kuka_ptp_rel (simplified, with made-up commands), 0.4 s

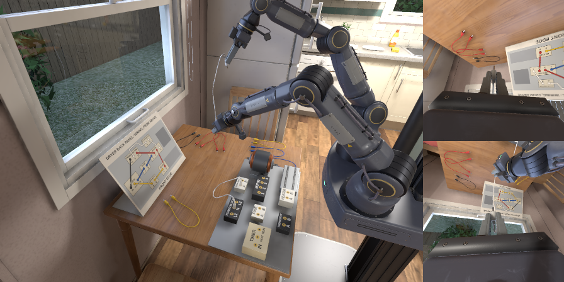R joints -25 42 0 33 -19 85 -3, 638 -70 560, 42 16 -89, -36 93 0, 11. L joints -21 56 -2 78 -28 12 8, 670 -40 242, 59 -34 -73, 51 86 0, 10. Torso joints 573. Base. Camera 363 881 837, 28 -78 -56, -94 -35 2

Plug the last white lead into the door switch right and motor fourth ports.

R: PTP_REL {A1 2.77, A2 -5.79, A3 -0.01, A4 15.76, A5 0.27, A6 -11.33, A7 0.45}
R: GRIP(0.0)
L: PTP_REL {A1 -2.98, A2 -1.61, A3 -4.14, A4 5.05, A5 0.60, A6 -3.08, A7 3.10}
L: GRIP(0.1)
